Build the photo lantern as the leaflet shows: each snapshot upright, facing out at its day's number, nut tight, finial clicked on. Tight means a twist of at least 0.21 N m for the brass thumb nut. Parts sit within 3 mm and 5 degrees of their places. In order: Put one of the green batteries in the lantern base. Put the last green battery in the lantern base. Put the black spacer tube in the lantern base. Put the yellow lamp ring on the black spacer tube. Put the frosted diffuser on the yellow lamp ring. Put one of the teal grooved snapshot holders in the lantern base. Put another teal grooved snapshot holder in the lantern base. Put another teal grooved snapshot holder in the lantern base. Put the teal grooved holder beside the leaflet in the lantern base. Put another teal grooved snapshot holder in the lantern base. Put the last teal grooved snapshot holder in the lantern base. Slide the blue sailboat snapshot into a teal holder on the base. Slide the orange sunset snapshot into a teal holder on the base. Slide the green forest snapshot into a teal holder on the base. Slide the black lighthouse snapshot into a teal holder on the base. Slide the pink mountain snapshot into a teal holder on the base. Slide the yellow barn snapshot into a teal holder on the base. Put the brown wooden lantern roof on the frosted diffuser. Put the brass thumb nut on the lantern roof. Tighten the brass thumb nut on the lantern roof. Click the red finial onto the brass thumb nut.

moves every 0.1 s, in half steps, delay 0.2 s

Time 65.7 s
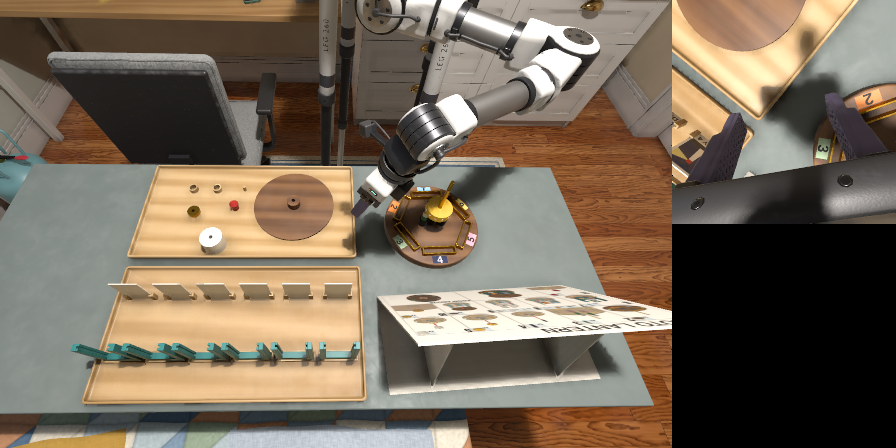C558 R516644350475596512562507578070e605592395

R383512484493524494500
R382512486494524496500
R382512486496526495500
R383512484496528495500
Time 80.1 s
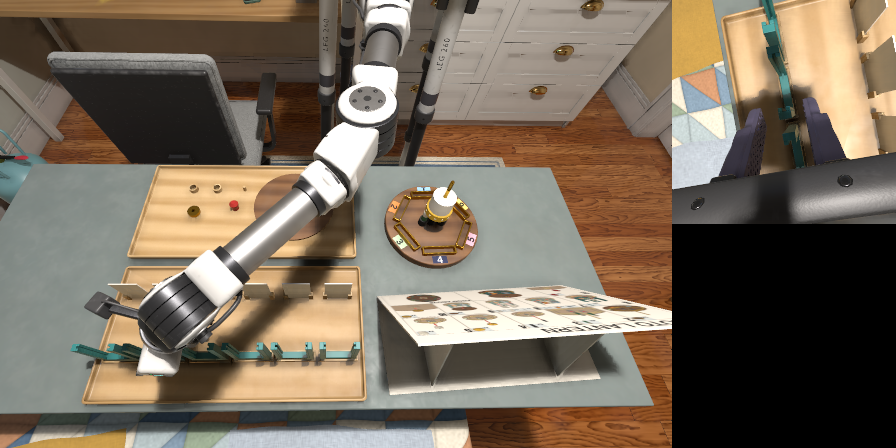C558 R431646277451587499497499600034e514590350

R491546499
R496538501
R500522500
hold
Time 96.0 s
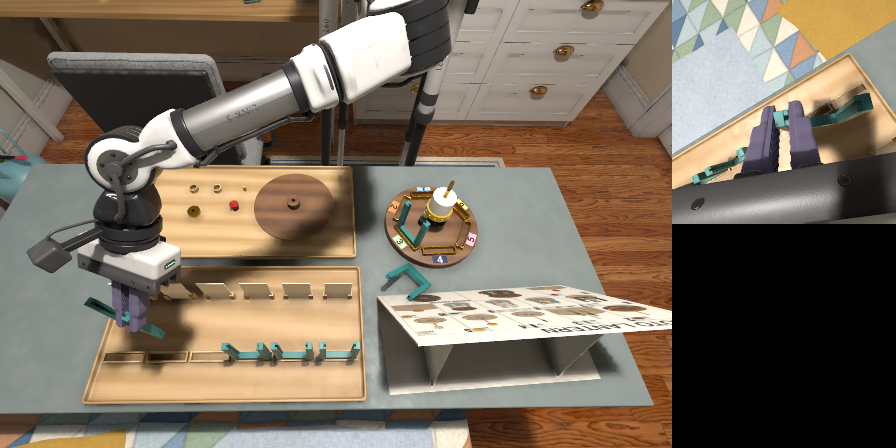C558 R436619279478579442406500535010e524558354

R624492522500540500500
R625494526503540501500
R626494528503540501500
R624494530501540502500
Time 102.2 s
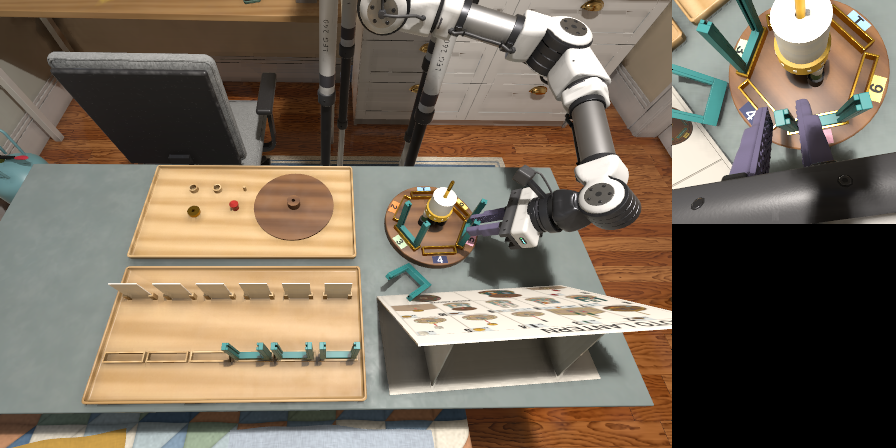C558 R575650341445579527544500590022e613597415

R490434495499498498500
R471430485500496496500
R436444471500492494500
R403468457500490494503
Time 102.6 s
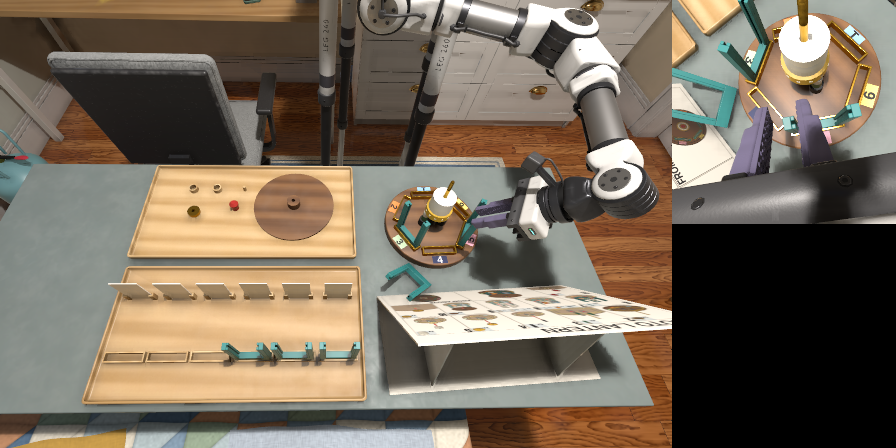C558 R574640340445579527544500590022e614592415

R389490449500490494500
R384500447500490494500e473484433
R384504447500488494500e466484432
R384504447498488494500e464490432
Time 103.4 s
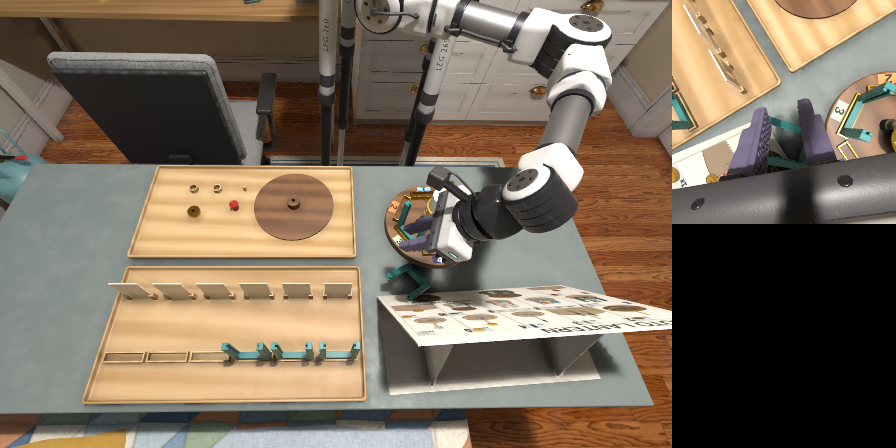C558 R532633321450584519530497595025e603584390

R384506447498488494500
R384506447498488494504
R384506447498488494500
R384504445496488495505
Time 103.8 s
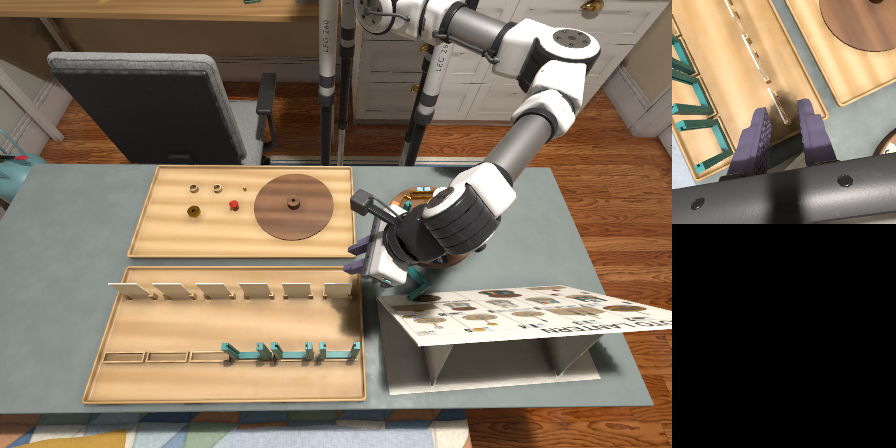C558 R507634310452587514522496597025e589582374

R384504445496488495500
R386506446496488495506
R384506445496488495500
R384506445498488494500
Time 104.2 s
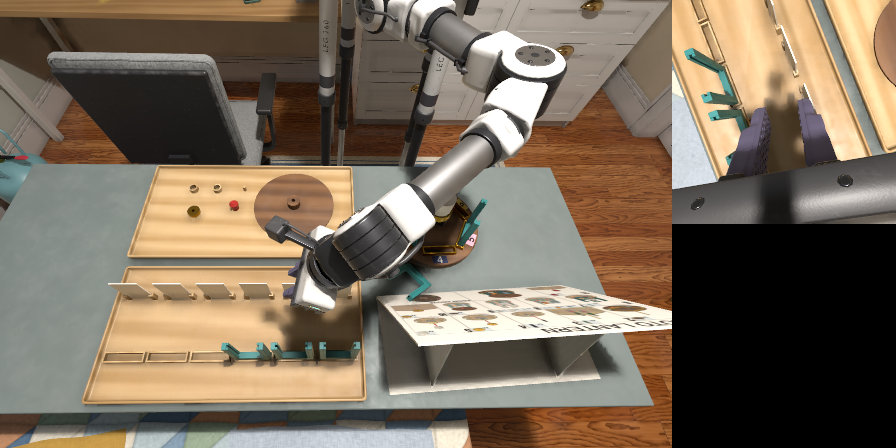C558 R482634299454589510514497599030e570580360

R386506446498488494500
R391506449497488497500
R399504452497488497500
R414510457497490497503
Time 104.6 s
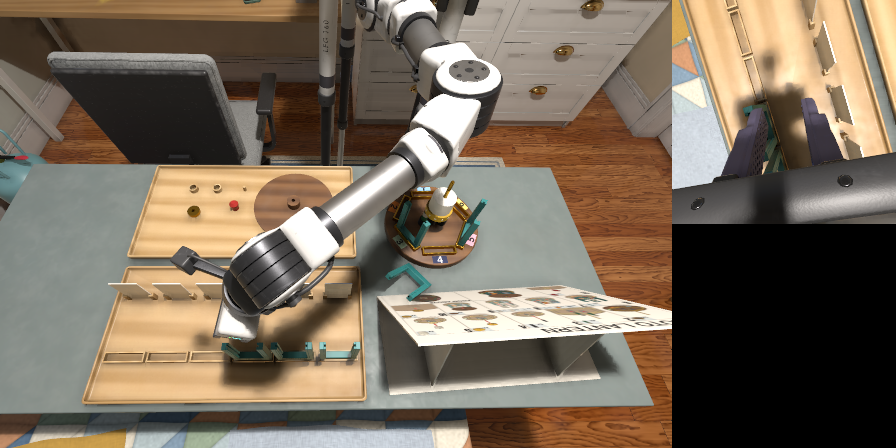C558 R457635288457590505506497600031e544580351

R434528465497490497500
R457544476497492497500
R480550486
R496542495
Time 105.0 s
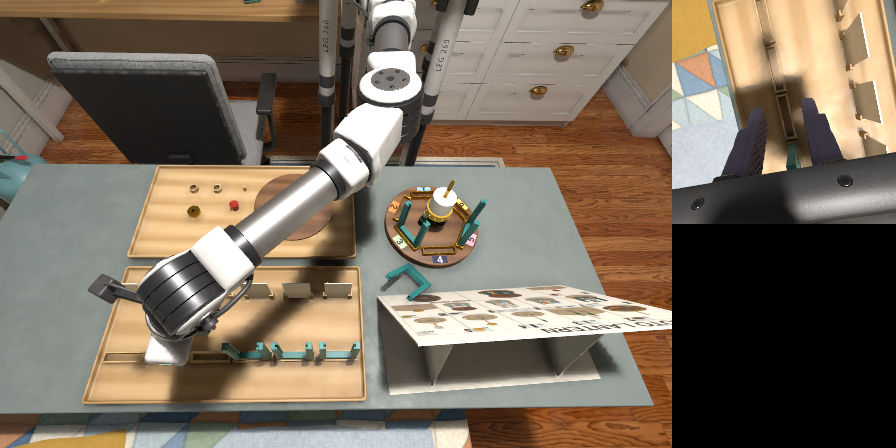C558 R438638279459591501498498600031e519583349

R501524497
hold
R502502499
R502502499
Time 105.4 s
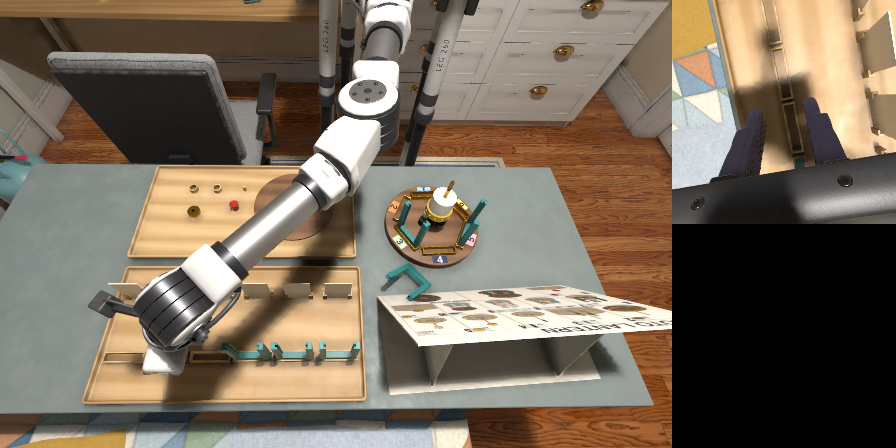C558 R436646278459591500497499600034e515588350

hold
hold
R533492503500500489500
R569484502499500479500
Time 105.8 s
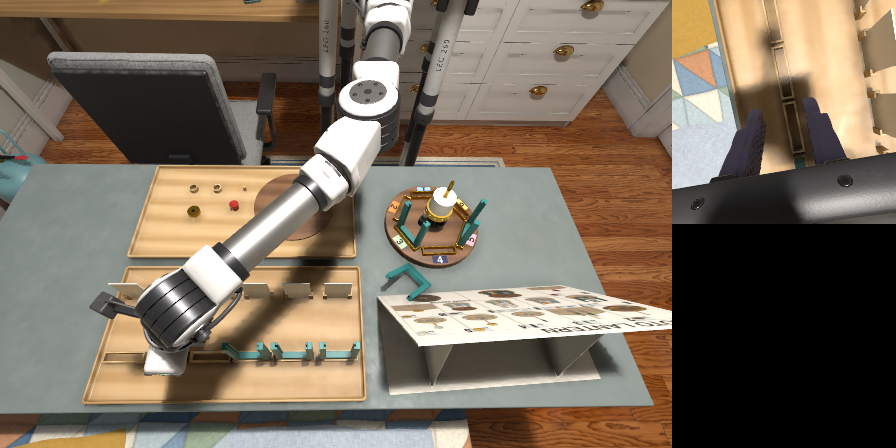C558 R436646277459591499497499600034e515588350

R596476500500500472500
R604474504501500470500
R604476504501500470500e539454501
R595480503502500471500
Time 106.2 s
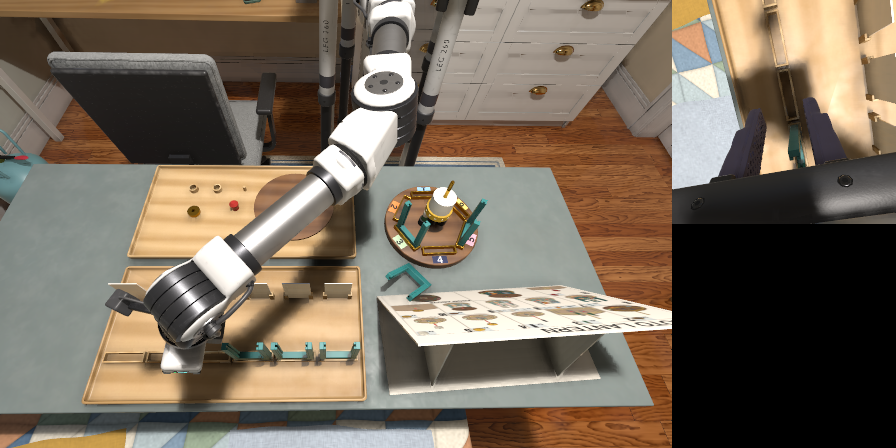C558 R448643278471596499496500600034e521583349

R578500503501500474500
R556524502501502478500
R532538501
R509540501500500496500
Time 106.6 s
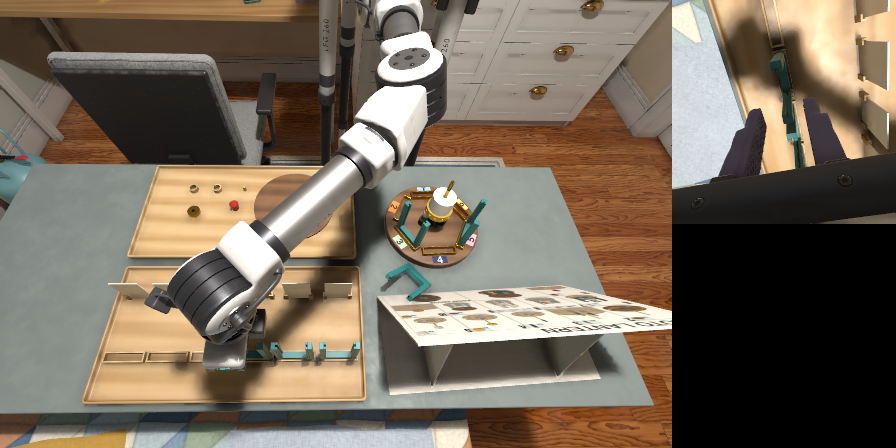C558 R468640279491600499496500600034e529575350

R500526500
R498510501
R500502500
hold
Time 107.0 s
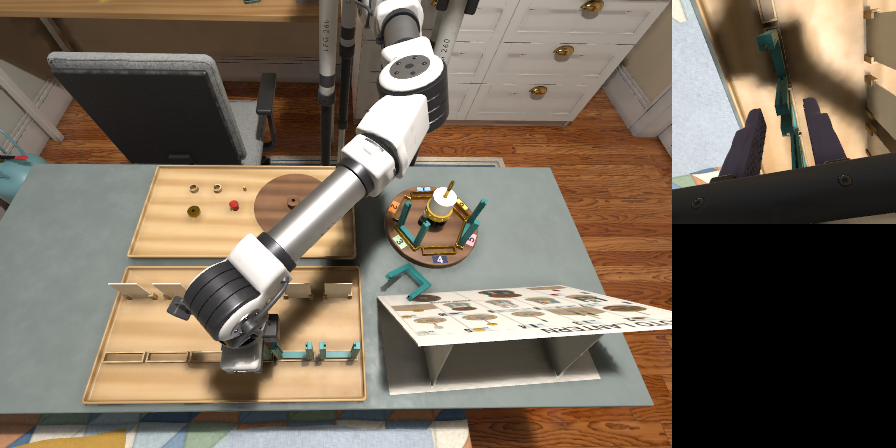C558 R472647279497600500497500600034e529578349

hold
hold
R501520497500502500500
R502540495
R500546496500502500500
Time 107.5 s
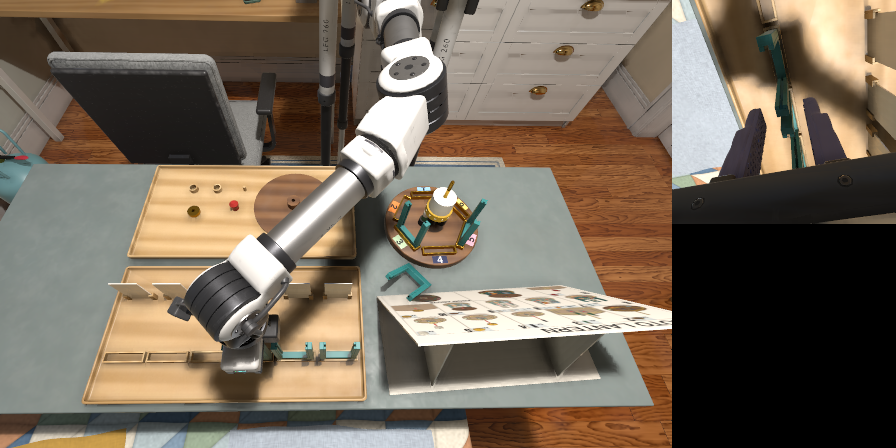C558 R472648279497600500497500600034e529578349

R500538500
R502522499
R502508499
hold
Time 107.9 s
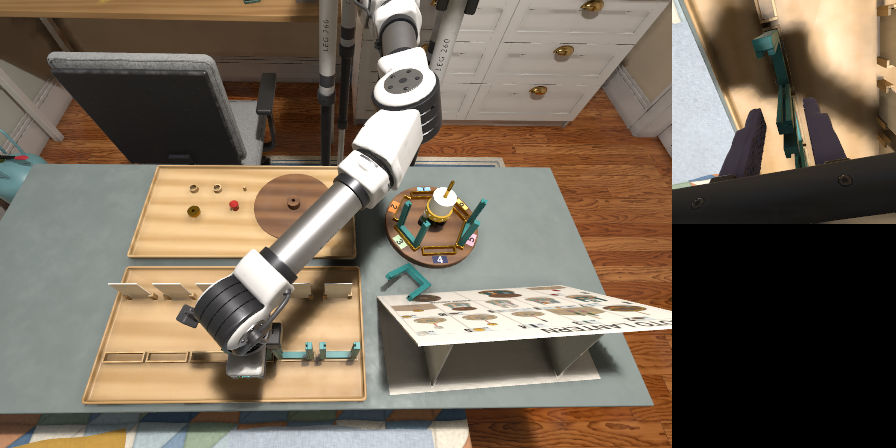C558 R472656278497600500498500600034e528582349

R500500500500500500466
hold
hold
hold
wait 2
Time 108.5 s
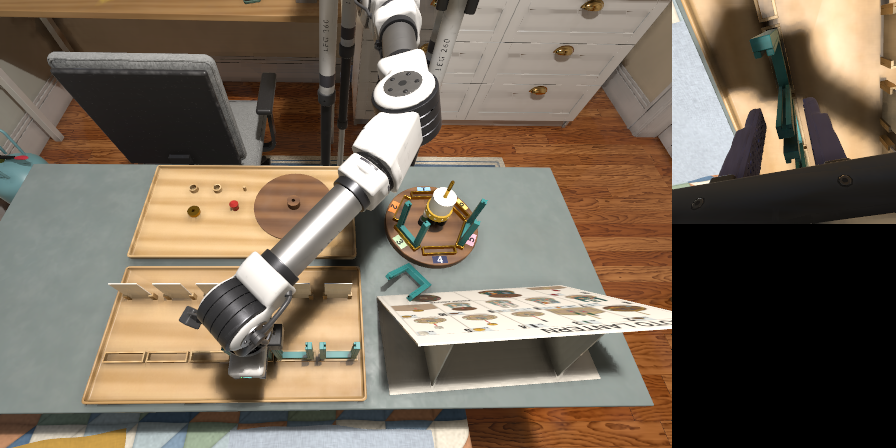C558 R472657278497600500498500600034e528583349

hold
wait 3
R500492500
R500484500
R500474500
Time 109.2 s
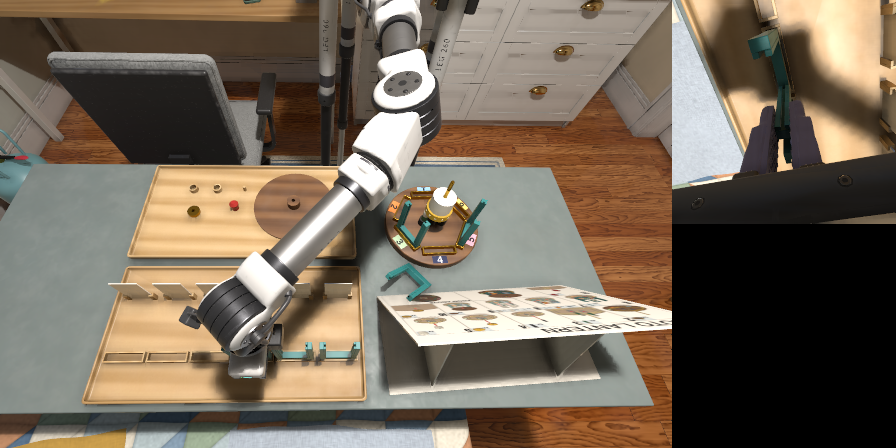C558 R472657278497600500498500600011e528583349

R500464500
R500442500
R500420500
R500396500
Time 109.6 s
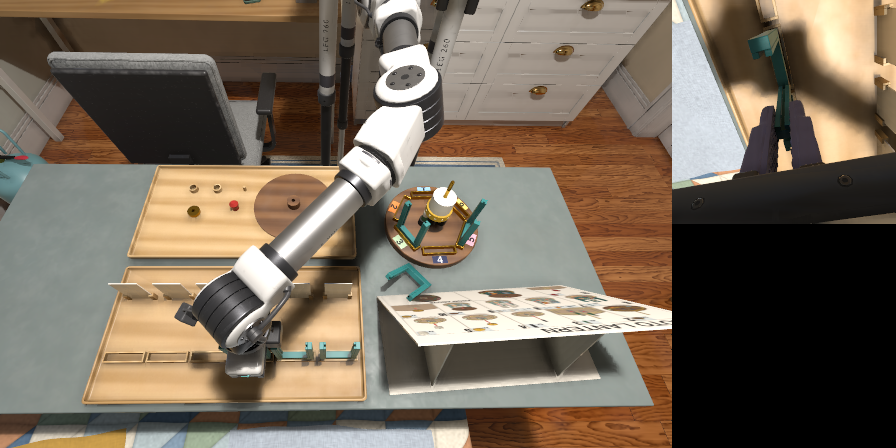C558 R472652278497600499498500600011e529580349

R504382505
R516378520
R534390539
R560422563
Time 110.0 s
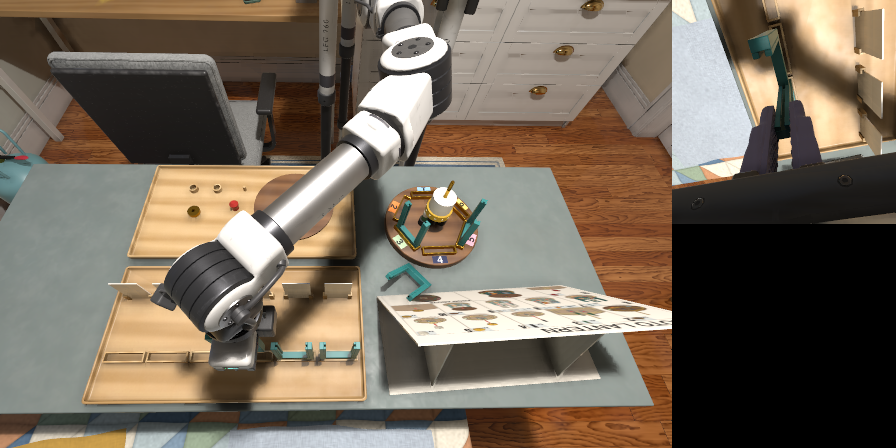C558 R472631278497600499498501600011e529570351

R578458584503498501500e625458537
R589484595504498500500e639492540
R591494596e633504547
R594498593502498499500e624498558
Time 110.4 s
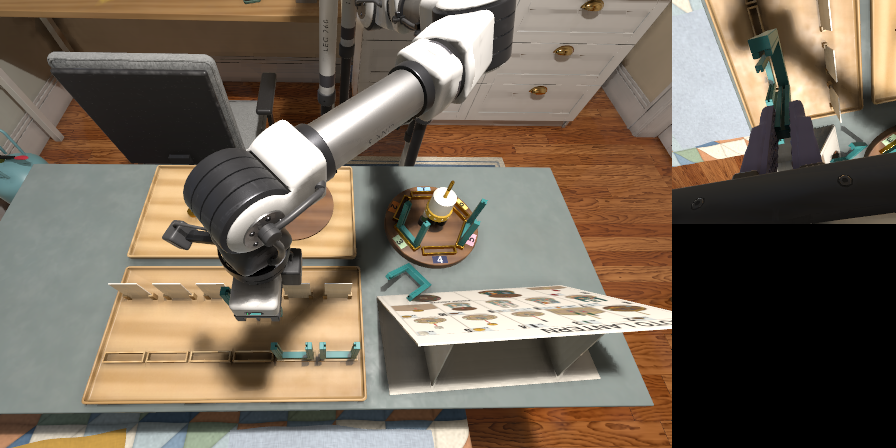C558 R483614290497600499498501600011e548558357

R599500589e617514561
R605498582e611520568
R609500575503498501500
R614498566
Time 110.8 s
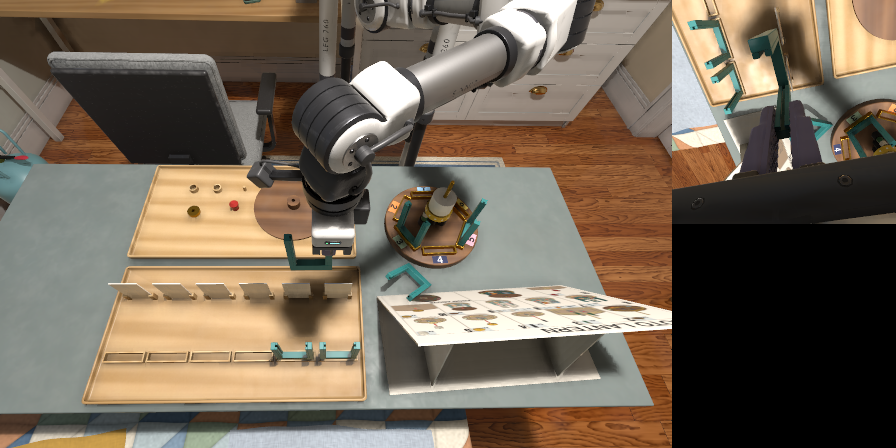C558 R503613310497600499497501600011e575558369

R618498559
R623500548
R626502541503498501500
R628500535
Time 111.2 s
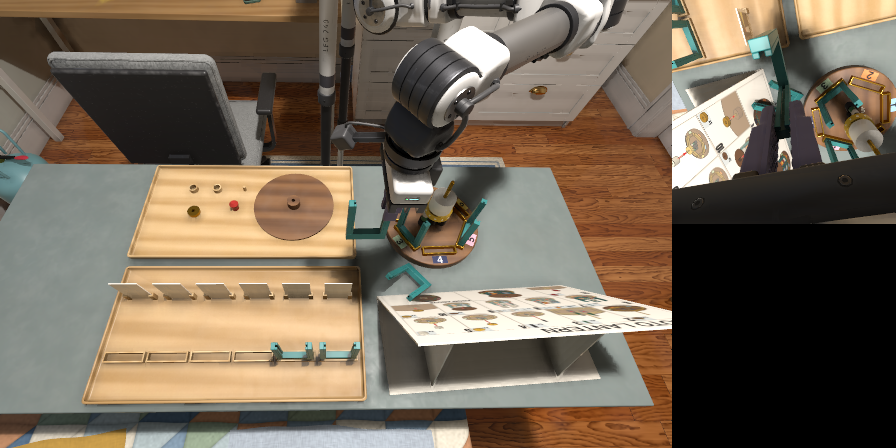C558 R527612324497600499496500600011e595560387

R625504532502498499500
R617524529e537508582
R605548525e531518572
R575576517e524534547
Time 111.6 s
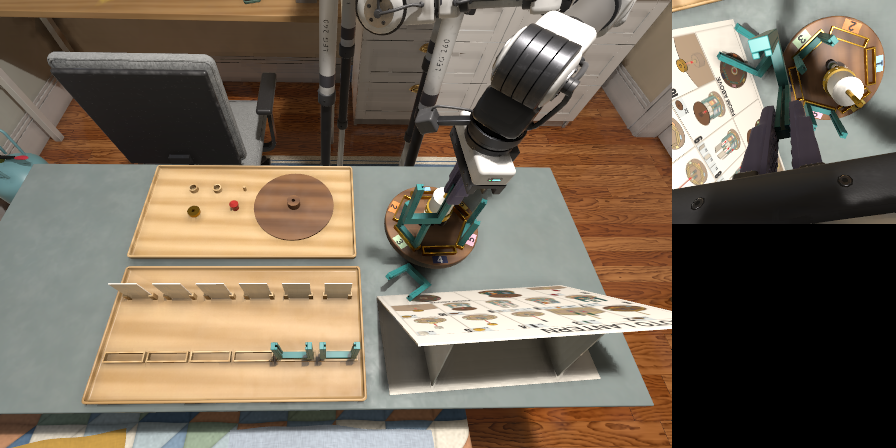C558 R554612332496600500495499600011e607564406

R540592509500498500500
R516592503
R504582500
R500566500
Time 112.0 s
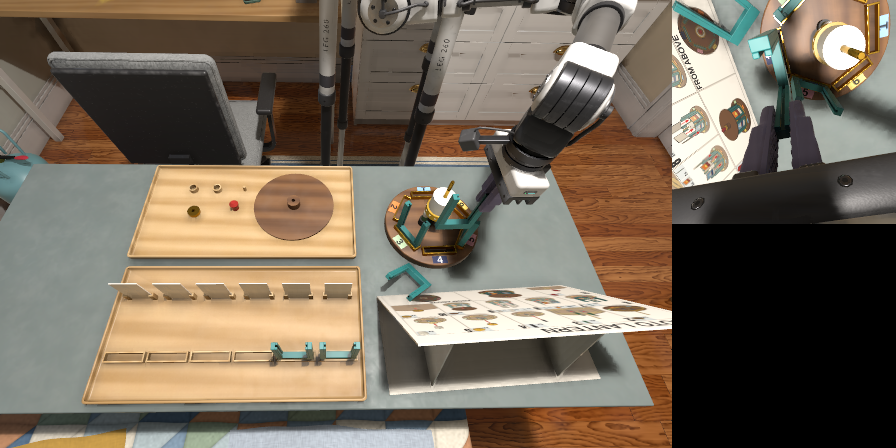C558 R570627336496600501494499600011e612570417

R498550501
R498530501
hold
hold
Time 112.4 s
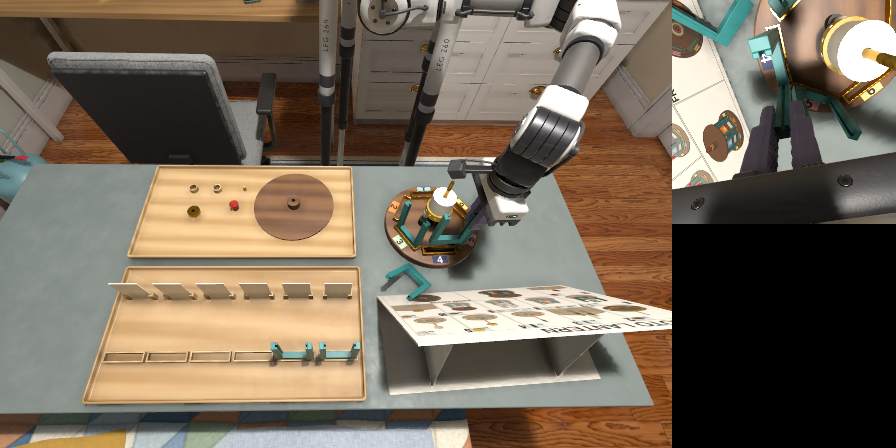C558 R571641336496600501494499600011e613577417

hold
R500512500
R499524503497500499500
R499528503
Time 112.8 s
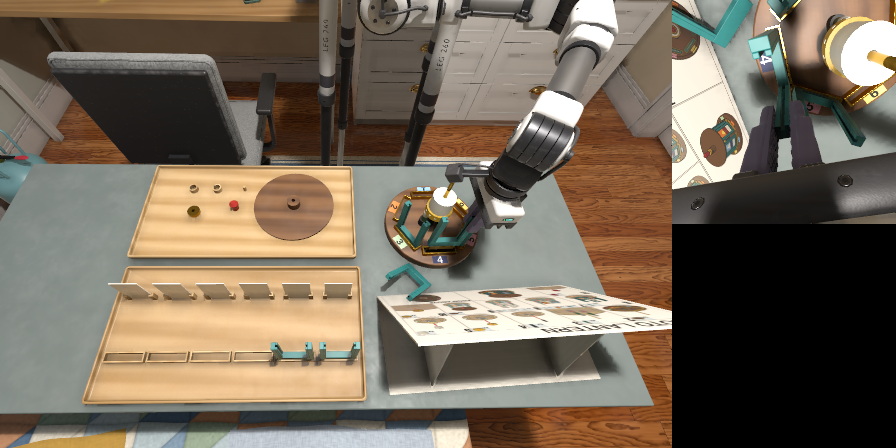C558 R571643336496600501494499600011e614578417

R500520500
R499512498498500501500
R500506500
hold
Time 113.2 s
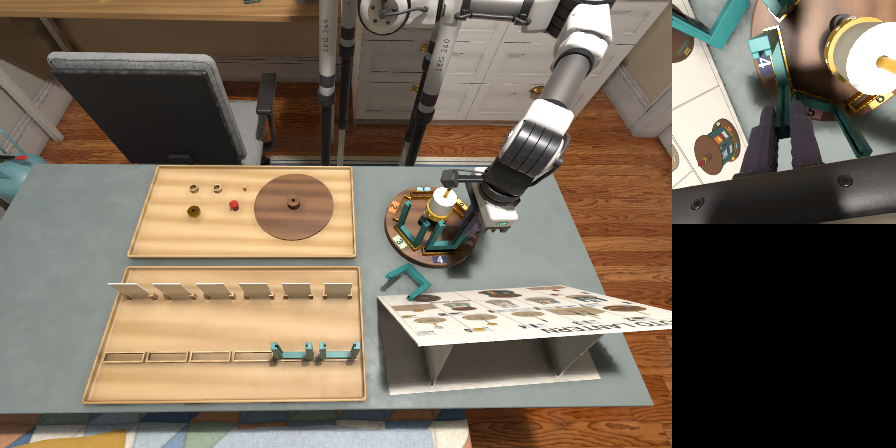C558 R570648336497600499494500600011e614580417

hold
hold
R500502500
R500504500
R500506500
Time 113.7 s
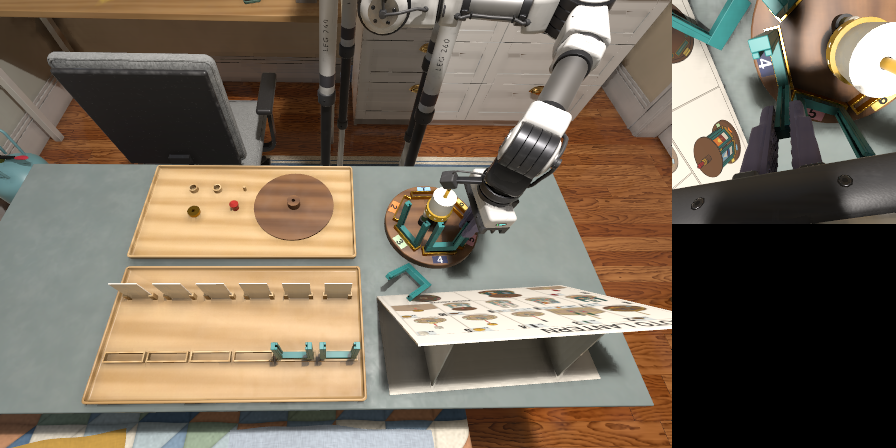C558 R570648336497600499494501600011e614580417

R500506500
R500508500
R500510500
hold
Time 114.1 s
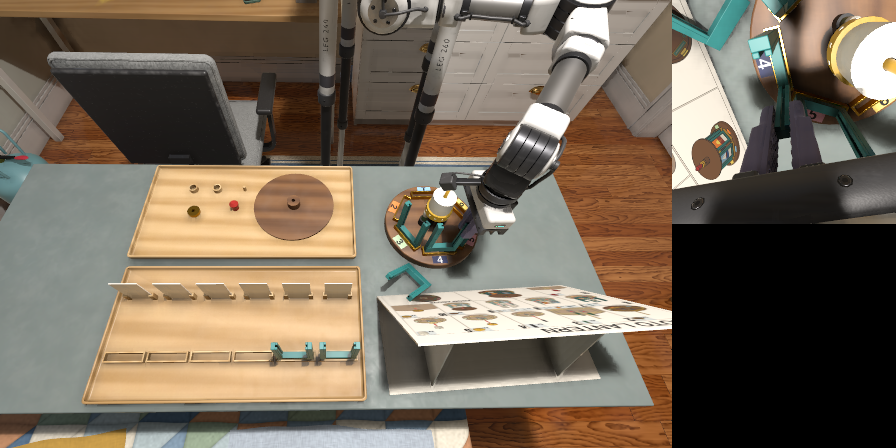C558 R570650336497600499494501600011e614581417

hold
hold
R499504498
R499508498
R500512500
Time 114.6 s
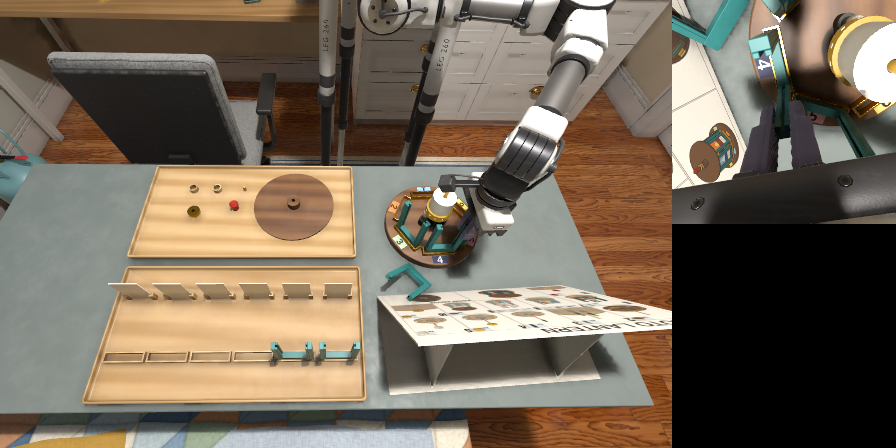C558 R570651336497600499494501600011e614581417

R500512500
R500508500
hold
hold
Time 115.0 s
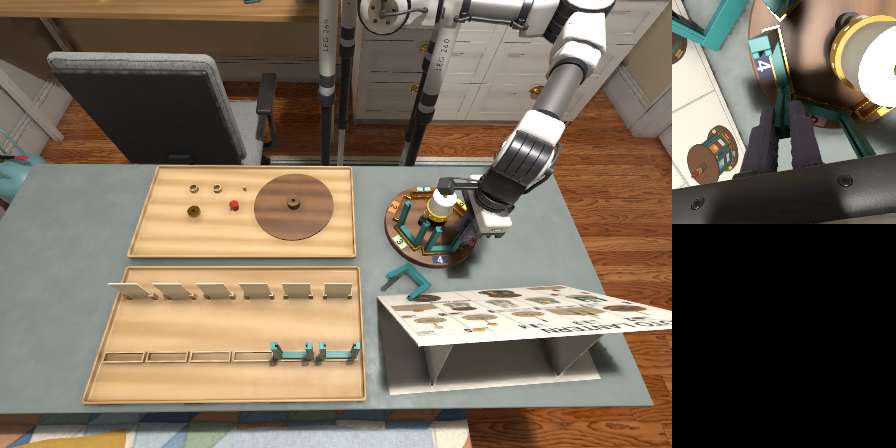C558 R571653336497600499494501600011e614582417

R500500500
hold
hold
hold
R500502500500500500514
R500500500500500500510
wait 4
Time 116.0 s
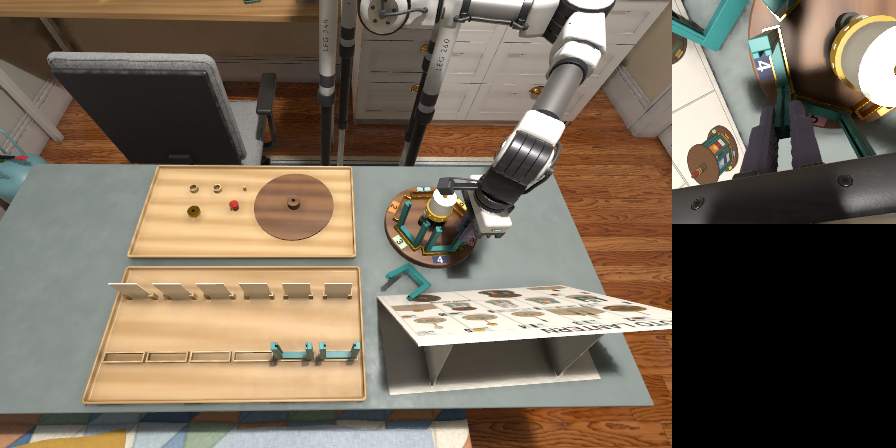C558 R570653336497600499494501600014e614582417

R500494500
R500476500
R500460500
R500450500
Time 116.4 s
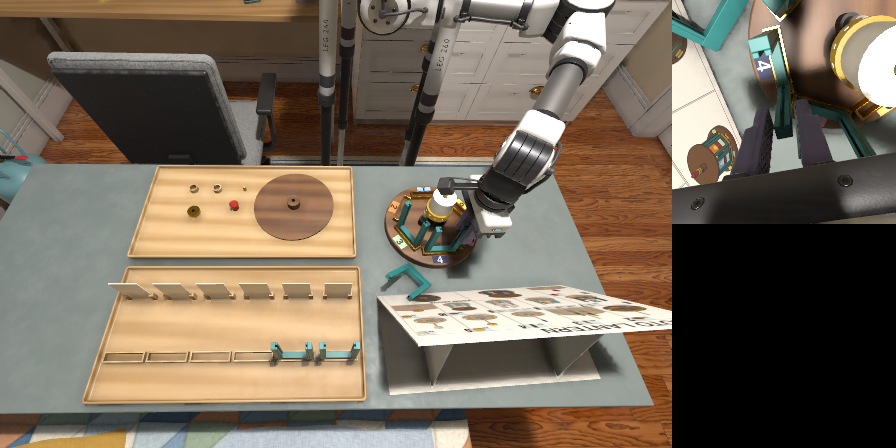C558 R570652336497600499494501600021e614582417

R498454501
R500474500
hold
hold
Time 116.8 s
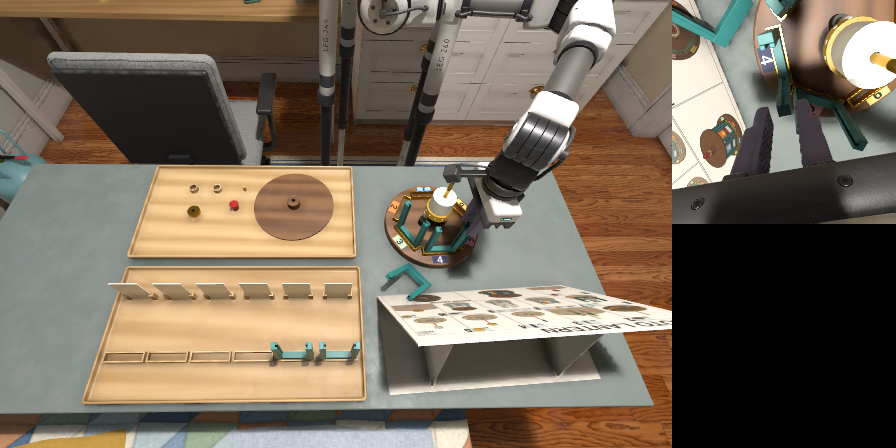C558 R570643336497600499494501600021e614577418

hold
B500500502
B498499512
B496497528
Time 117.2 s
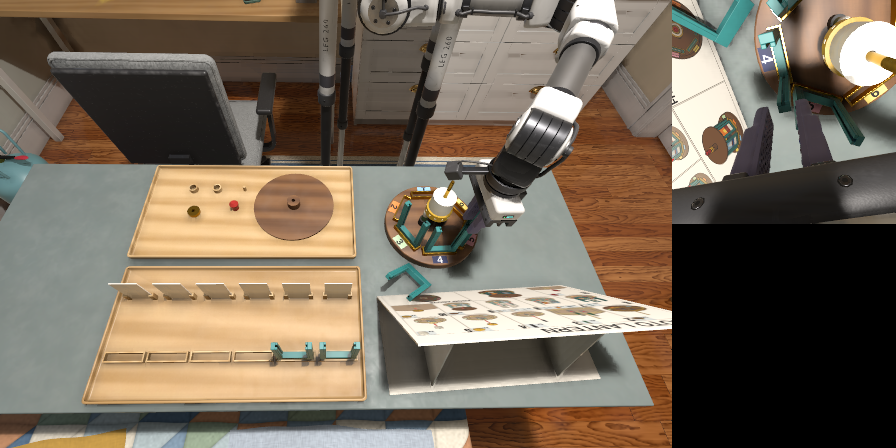C558 R570642336497600499494501600021e614577418

B494495544
B493493556
B492493564
B491492568
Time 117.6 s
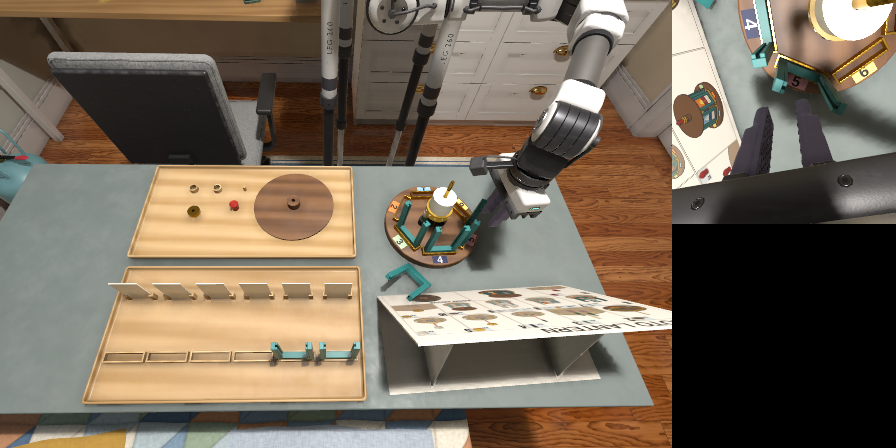C558 R584642342497600499484501599021e619577425

B491493567
B492493560
B494494550
B496496536
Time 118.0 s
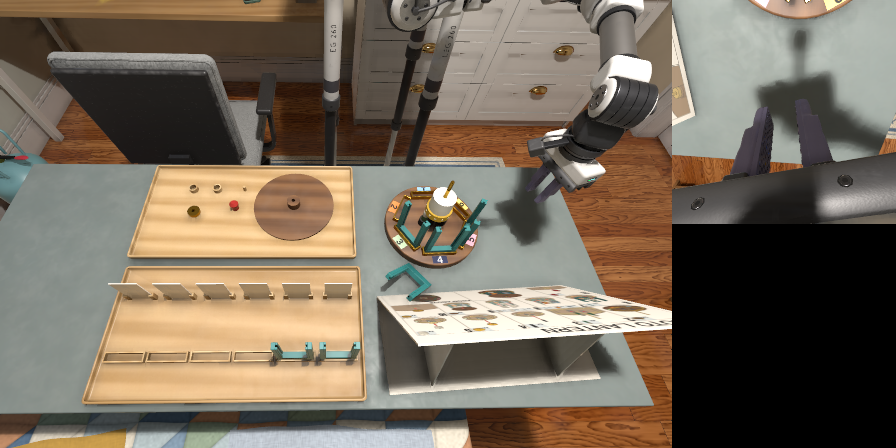C558 R612642358497600498465501594021e629577446

B498498520
hold
hold
hold
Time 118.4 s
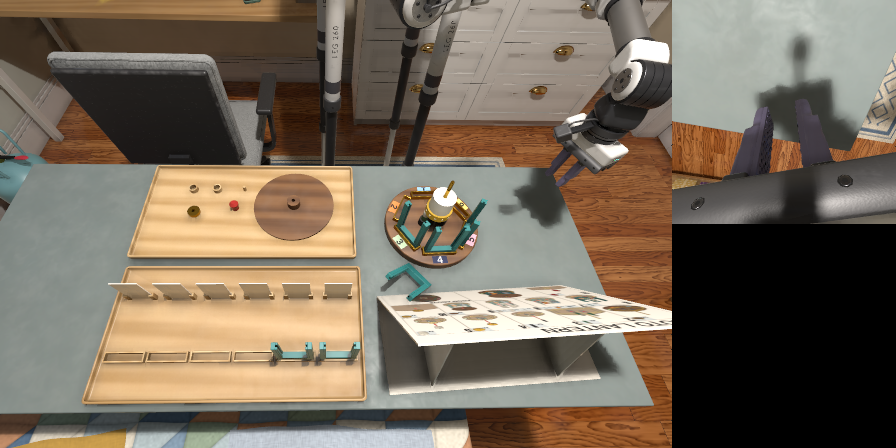C558 R623642367497600498457501590021e633577458

hold
hold
R468498483502498498500
R435498464504494496503
R411498448504492494500
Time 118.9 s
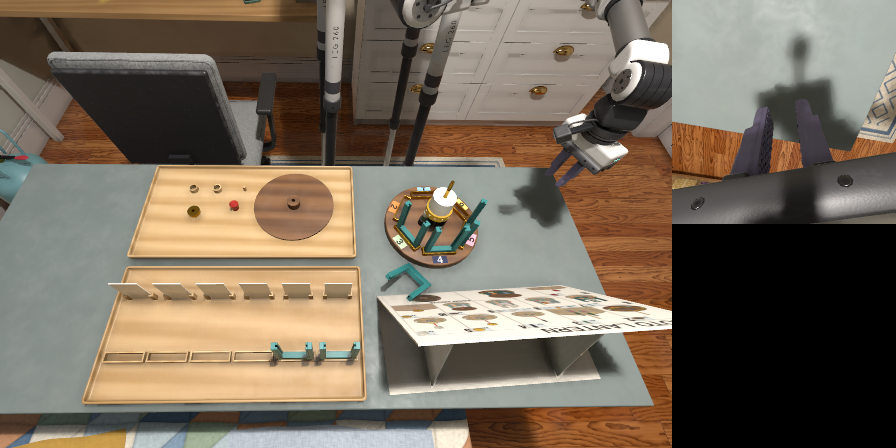C558 R623642367498600498457501590021e633577458

R399496442504492494504
R391496439504492494500
R389496439506490492500
R389496437506490492500
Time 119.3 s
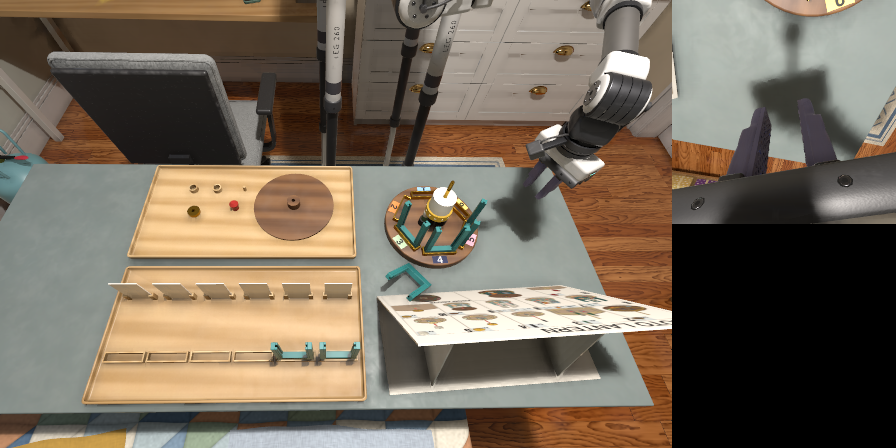C558 R606642357501600500453500588025e633574442

R390494437504490492500
R389494437504490494500
R389496439504492494504
R390496437504492492500
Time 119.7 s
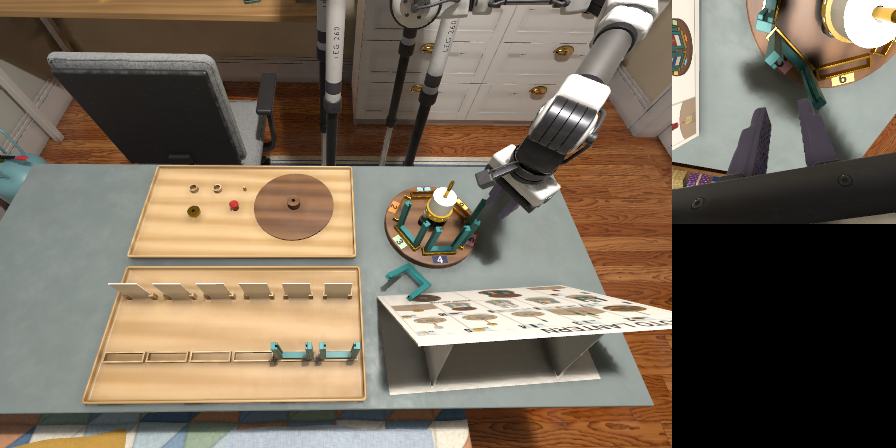C558 R582641343507600505446499584025e627570416

R390496437504492492505
R392494437502490492500
R393498439502490492500
R401508446502492494500
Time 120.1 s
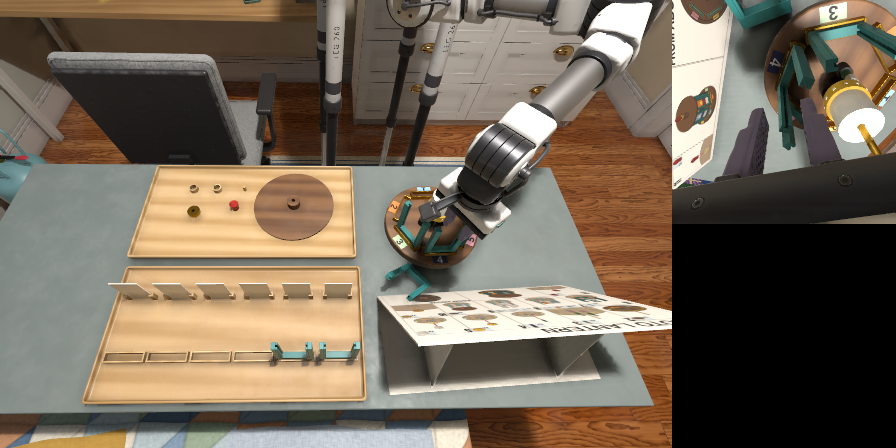C558 R559640330512599509441499581030e613568391

R415524454502494494500
R443546467502494494500
R466560481500496496500
R486560492500498498500
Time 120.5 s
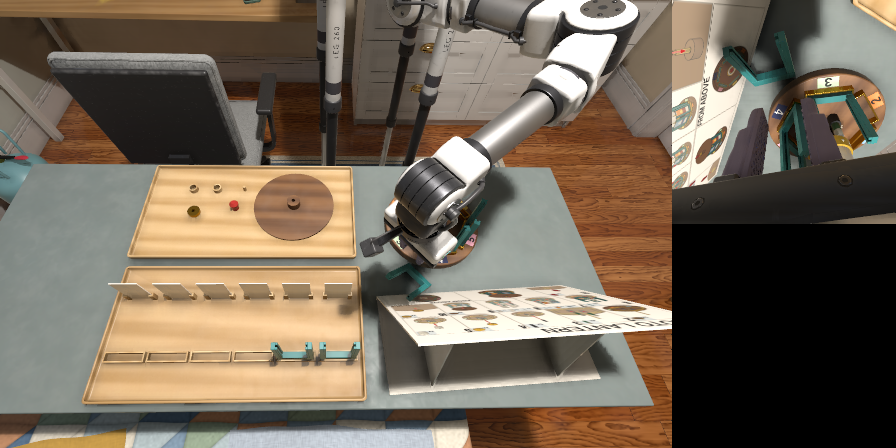C558 R538642319516598513436501577030e594570373

R498550498
R500530500
R500512500
hold
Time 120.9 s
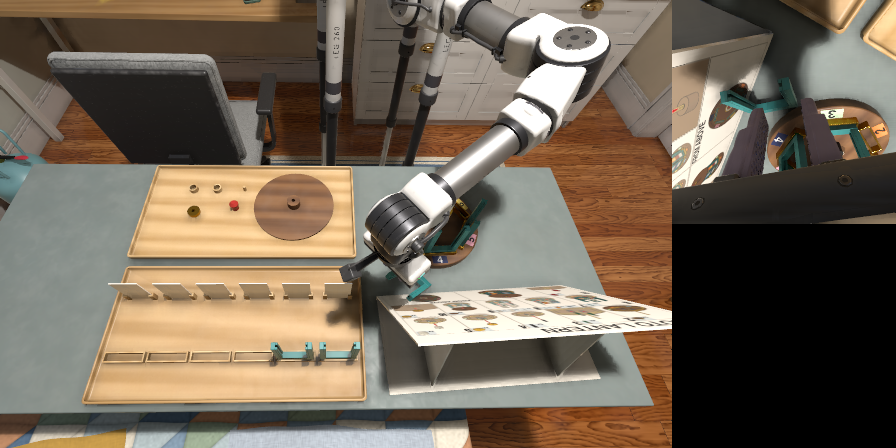C558 R534653316518597514434502575030e588577368

hold
R500520504e504518500
R500540506
R500546504
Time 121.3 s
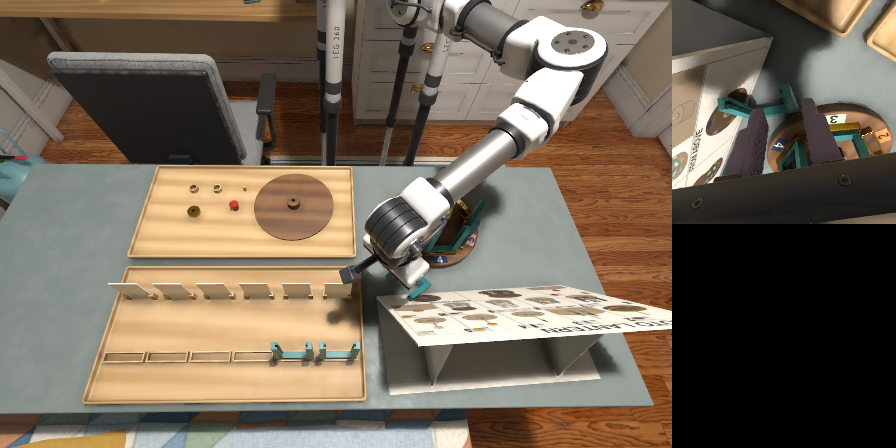C558 R533655316518597513434502575030e588578368

R498538502
R498522502
R500508500
hold
